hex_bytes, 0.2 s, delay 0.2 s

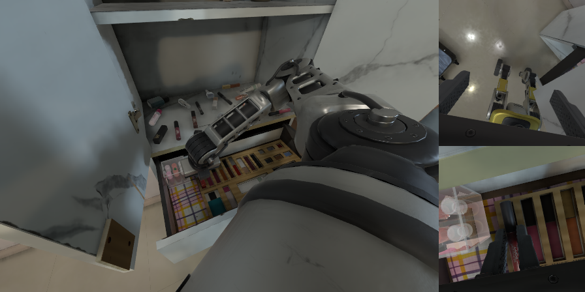R -71 461 323, -14 94 31, 92 0 39, 15. L -371 43 13, 1 100 1, 57 -2 82, 110. Base. Head -50 45. Camera 1313, 0 71 71, 100 0 0

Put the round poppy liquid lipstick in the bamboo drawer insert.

7EB7FE83F800800800E63800800800800800800000800800800800800
